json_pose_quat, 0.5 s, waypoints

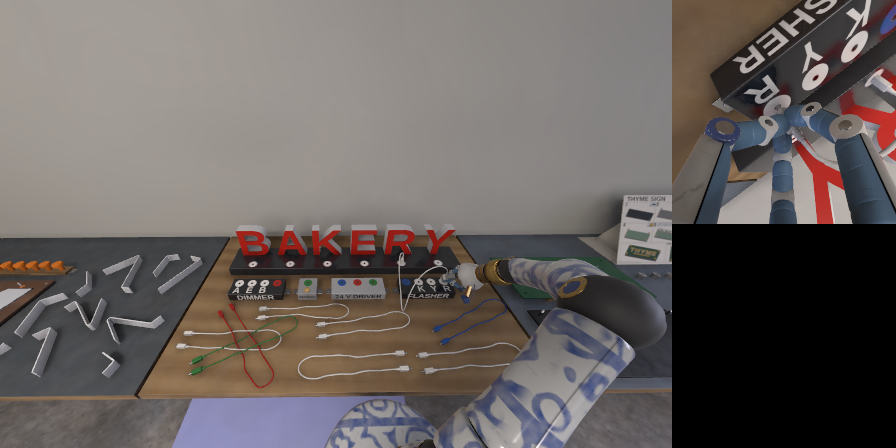R 587 -282 61, 56 27 -78, 67 41 62, 1, tips 0 -3 141, 11 3 145, -11 4 145. Base. Camera 27 149 716, 82 -2 -58, -2 -100 0
{"arm": {"position": [0.587, -0.282, 0.061], "rotation": [0.185, 0.470, 0.819, 0.273], "gripper": 0.001, "thumb": [0.000, -0.003, 0.141], "index": [0.011, 0.003, 0.145], "middle": [-0.011, 0.004, 0.145]}, "base": [0.000, 0.000, 0.000]}

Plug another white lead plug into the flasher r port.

{"arm": {"position": [0.587, -0.281, 0.051], "rotation": [0.184, 0.470, 0.819, 0.272], "gripper": 0.010, "thumb": [0.000, 0.004, 0.138], "index": [-0.017, -0.005, 0.126], "middle": [0.017, -0.005, 0.126]}}
